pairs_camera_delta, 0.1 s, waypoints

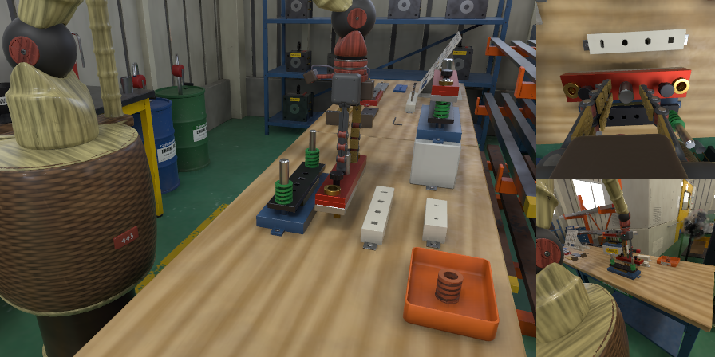R 163 -45 899, 1 92 38, -36 36 -86, 50. Base. Camera 430, -1 -92 -39

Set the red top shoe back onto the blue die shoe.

position x=+0 y=+10 z=+4 rotation rx=+0.2 ry=-0.2 rz=-0.2 | base forward=+0 left=+0 turn_left=+0.0
